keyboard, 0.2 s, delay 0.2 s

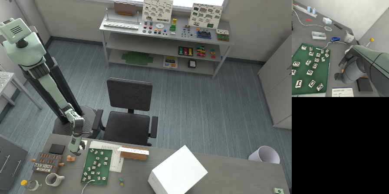R -420 1363 387, 12 99 -4, -46 2 -89, 14, tips 20 33 149, 20 80 151, 8 52 90, -13 48 80. Base. Camera 1500, 4 84 55, 100 -5 0

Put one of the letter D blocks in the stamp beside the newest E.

> d24 f23 w7 k1 e2 x1
